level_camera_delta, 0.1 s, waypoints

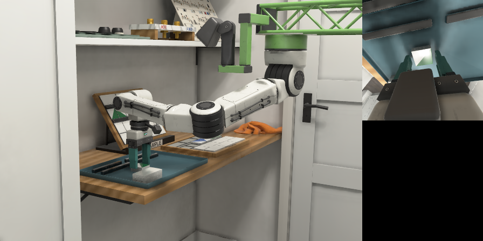R -144 406 1557, 0 100 0, 52 0 85, 63. Base. Camera 438, 0 16 99, 100 -1 0

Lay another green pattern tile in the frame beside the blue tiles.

R501501499500499500460 B500500500
